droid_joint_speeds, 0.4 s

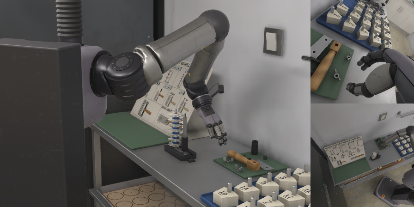R joints 124 33 24 103 105 80 14, 432 -284 93, 22 -18 -96, -77 -63 -6, 40, tips 13 13 104, 20 66 105, 6 65 105, -9 34 55. Torso joints 780. Base. Camera -939 -747 593, 86 44 -26, 45 -89 0

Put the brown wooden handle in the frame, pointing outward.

[-0.32, 0.30, 0.01, -1.00, 0.75, 0.22, 0.39, 0.51, 0.000, 0.000, 0.000, 0.000, 0.000, 0.000, 0.000, 0.000, 0.000, 0.000, 0.000, 0.000, 0.000, 0.000, 0.000, 0.000]
